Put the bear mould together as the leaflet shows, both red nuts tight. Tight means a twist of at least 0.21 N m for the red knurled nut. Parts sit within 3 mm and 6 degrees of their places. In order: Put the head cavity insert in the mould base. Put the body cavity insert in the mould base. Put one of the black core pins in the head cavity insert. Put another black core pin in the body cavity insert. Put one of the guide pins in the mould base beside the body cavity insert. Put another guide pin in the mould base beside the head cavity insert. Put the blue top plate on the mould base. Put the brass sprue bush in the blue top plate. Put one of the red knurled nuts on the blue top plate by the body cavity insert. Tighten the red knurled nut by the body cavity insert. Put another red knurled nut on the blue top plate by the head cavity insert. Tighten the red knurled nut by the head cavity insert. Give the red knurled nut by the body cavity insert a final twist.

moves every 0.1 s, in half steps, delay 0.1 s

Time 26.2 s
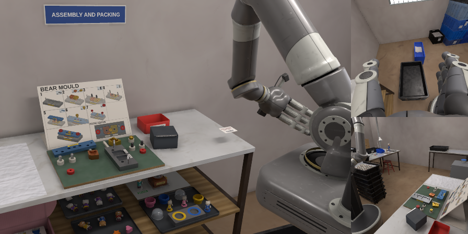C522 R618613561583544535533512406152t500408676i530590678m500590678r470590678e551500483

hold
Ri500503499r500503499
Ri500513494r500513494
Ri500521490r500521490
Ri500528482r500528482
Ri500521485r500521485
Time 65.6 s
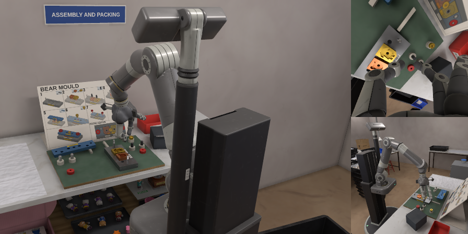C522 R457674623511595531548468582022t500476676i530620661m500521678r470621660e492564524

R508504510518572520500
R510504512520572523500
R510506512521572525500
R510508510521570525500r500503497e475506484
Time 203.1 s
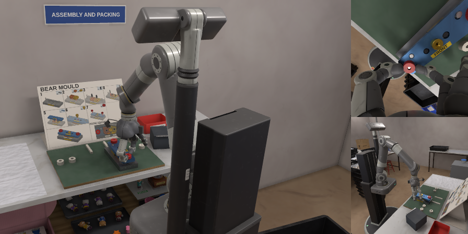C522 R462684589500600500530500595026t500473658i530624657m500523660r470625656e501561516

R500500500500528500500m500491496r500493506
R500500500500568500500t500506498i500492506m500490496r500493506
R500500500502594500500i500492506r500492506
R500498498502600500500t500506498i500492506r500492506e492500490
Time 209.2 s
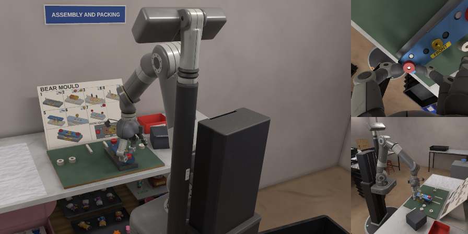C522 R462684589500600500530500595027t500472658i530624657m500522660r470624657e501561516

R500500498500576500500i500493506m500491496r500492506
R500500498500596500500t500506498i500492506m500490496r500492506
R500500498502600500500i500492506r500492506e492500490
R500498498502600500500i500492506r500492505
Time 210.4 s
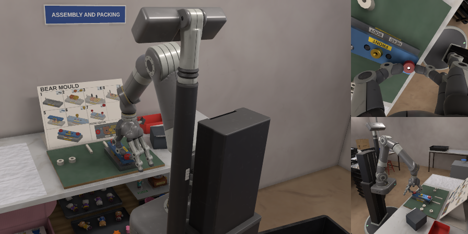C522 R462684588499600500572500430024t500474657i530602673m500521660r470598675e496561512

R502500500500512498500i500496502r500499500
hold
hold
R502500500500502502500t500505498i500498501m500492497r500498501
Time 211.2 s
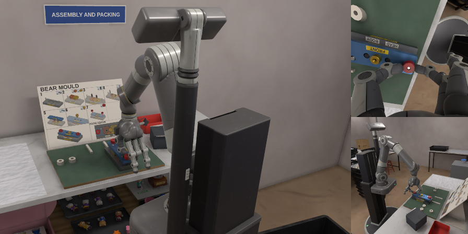C522 R462684588500600500569500427026t500473658i530599674m500522660r470596676e496561512

R502502500500416500500t500496501m500504500
R500500500500402500500t500496501
R500500502500400500500t500496500
R500500502500400500500i500501499m500502500r500502499
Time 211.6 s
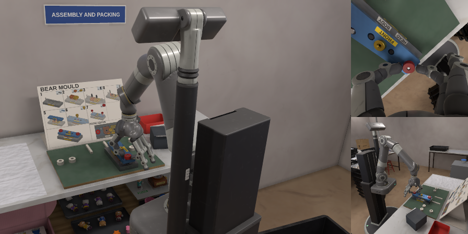C522 R462684588500600500598500482033t500469658i530601674m500526660r470597676e499561514

R500502500500406500500t500499500i500505497r500506496
R500500500500432500500t500501500i500510494r500511493
R500500500500464500500t500507500i500523484m500495500r500526482
R500500500500486500500
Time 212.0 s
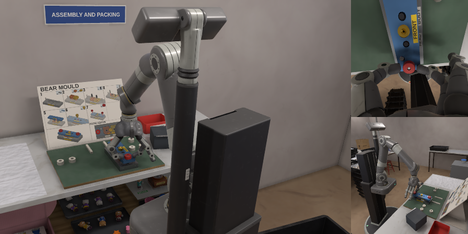C522 R462684589500600500591500541036t500468658i530607670m500527660r470604672e500561515

Ri500514489m500495500
Rt500503500m500495500
Rt500500499i500501499m500496498
Rt500505497i500495504m500488494r500495504
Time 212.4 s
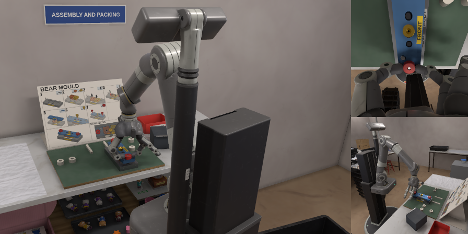C522 R462684588500600500590500544026t500473658i530624657m500523661r470624657e500561515

Rt500510495i500493506m500482490r500493506
Rt500511494i500493506m500480489r500492506
R498498500500506500500t500513495i500492506m500480490r500492506
R498498500500534500500i500492506m500480490r500492506
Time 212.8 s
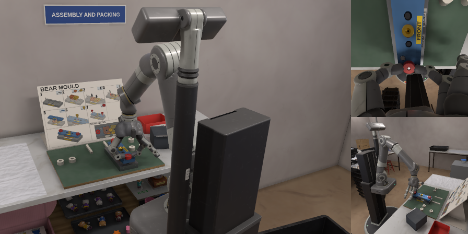C522 R462685589500600500591500542023t500474657i530617664m500521659r470616664e500561515

R500498500500562500500i500492506r500492505
R500498500500576500500i500492505m500479489r500492505e488502491
R500498500500580500500i500492505r500492505
R500498500500580500500i500493504r500492505
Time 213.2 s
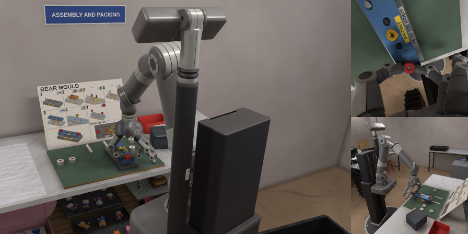C522 R462684588500600500599500490023t500475657i530607670m500521660r470607670e498561514

R500498498500580500500i500493504r500492505
R500500498498580498500t500512494i500494503r500491504
R500500500498576500500
R500500500500556500500i500496502
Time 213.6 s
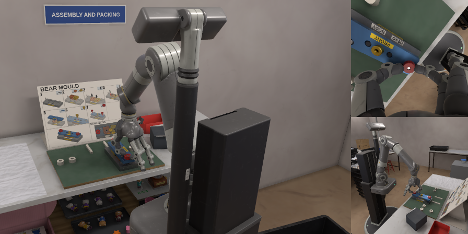C522 R462684588500600500577500436023t500475657i530600674m500521660r470596675e496561513

R500500500500534500500i500496502r500498501
R502500500500516498500
hold
R503500503500502500500
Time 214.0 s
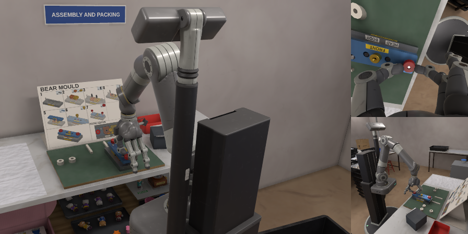C522 R461684588500600500566500425022t500475657i530596676m500521660r470595676e495562512

hold
R500500500500500500500
hold
hold
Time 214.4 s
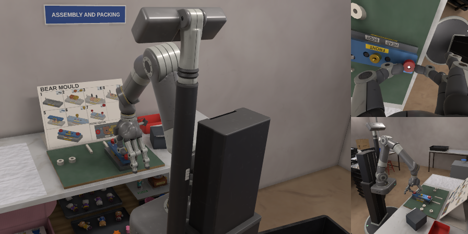C522 R461684588500600500566500425022t500475657i530596676m500521660r470594676e495562512

hold
R503500503500502500500t500510495i500499500m500482491
R505500503500504500500t500504498m500492497
R505500503500498500500t500499500i500501500m500500501
R505500503500482500500t500498500i500501500m500502500
R503500503500448500500t500497500m500503500
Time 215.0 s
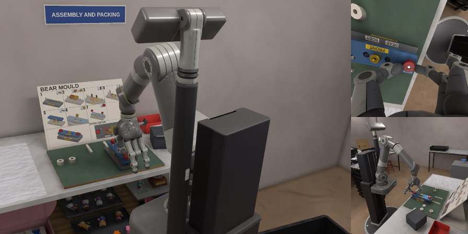C522 R461684588500600500568500427025t500473657i530596676m500521661r470594676e496561512

R503502503500416500500t500496500m500504499
R502502502500402500500t500495500i500511494m500506499r500513494
R500500502500400500500i500520488r500520489
R498500500500400500500t500497501i500520487m500503500r500523486
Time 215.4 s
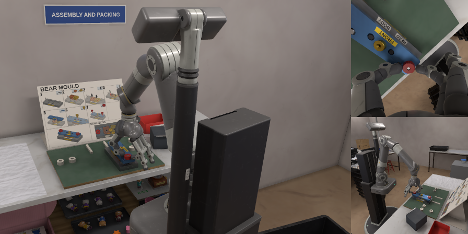C522 R462684589500600500600500491035t500469657i530605672m500527660r470604672e498561514

R500500500500404500500t500501500i500517487r500518487
R500500500498432500500i500511491r500512491
R500500500498464500500t500507500i500509493m500496500r500508493
R500500500500486500500i500505496m500495500
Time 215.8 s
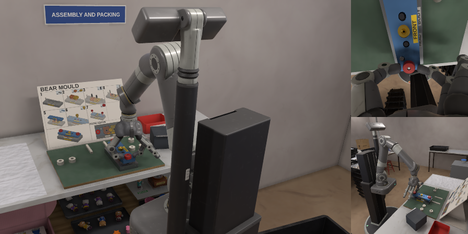C522 R462684589500600500592500540036t500469657i530621660m500528660r470622659e499561515

Rr500502498
R500500500m500495500
Rt500497500m500495500
Rt500498500m500499500
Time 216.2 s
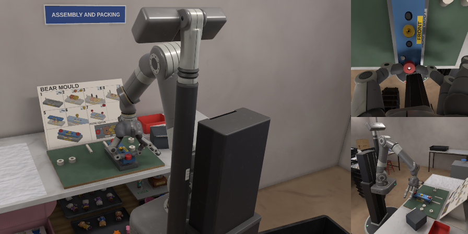C522 R462684588500600500590500544026t500474658i530625657m500523660r470625657e500561515

Rt500503498i500497503m500493497r500497503
Rt500509496i500493506m500486492r500493506
R500500500500506500500t500513494m500480489
R500498500500534500500t500511495i500492506m500482490r500492506
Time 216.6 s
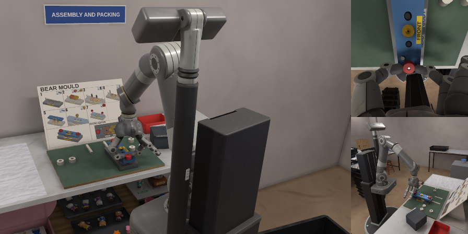C522 R462685589500600500590500543024t500474657i530621660m500521659r470621660e500561515

R500498500500562500500t500513495i500492506m500480490r500492506
R498498500500576500500i500492506r500492506
R500498502500580500500i500492505r500492505
R500500502500580500500i500492505r500492505
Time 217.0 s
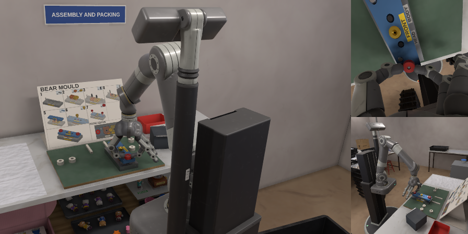C522 R462684588500600500600500498022t500475657i530612667m500521659r470612667e499561514

R500502500500580500500i500492505r500492505e486502491
R500502500500582500500i500492505r500492505
R502504502500578498500i500492504r500492504
R502504500500556498500
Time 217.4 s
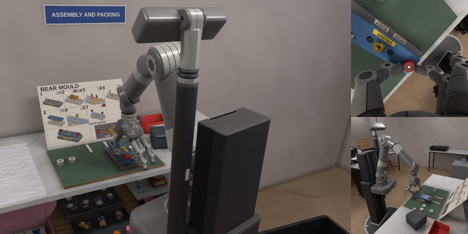C522 R462684588499600500581501441022t500475657i530603673m500521659r470603673e497561513

R500504498500534500500
Ri500496502r500496502
R504506501498506500500
hold
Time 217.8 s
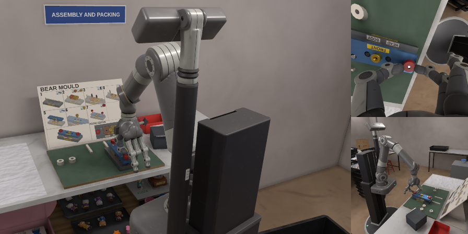C522 R461683588499600500567501425022t500475657i530597675m500521659r470597675e496561512

hold
R504504501t500506497m500489495
Rt500500501i500501499m500499500r500501499
Rt500498500m500501500
Rt500497500m500503500
Rt500496500i500501500m500504500r500501500
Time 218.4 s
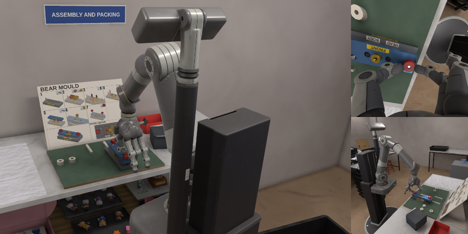C522 R461683588500600500566500425025t500474657i530595676m500522660r470595676e496561512

Rt500493501i500509496m500508500r500509496
Rt500493501i500518490r500518490
R500500500t500495500i500519489r500519489
Rt500499500i500516489m500501500r500516489
